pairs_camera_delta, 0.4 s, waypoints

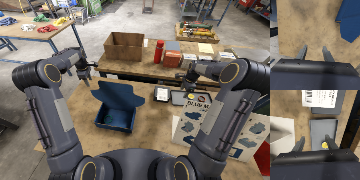R 342 16 765, 0 65 76, 4 -76 65, 68. L -326 -58 773, 0 64 77, 0 77 -64, 50. Base. Head 0 50. Camera 737, 0 -64 -77

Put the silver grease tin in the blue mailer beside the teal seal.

R: position x=+119 y=-7 z=+76 rotation rx=+0.1 ry=-1.9 rz=-2.0 | L: position x=+0 y=+0 z=+0 | base forward=+0 left=+0 turn_left=+0.0
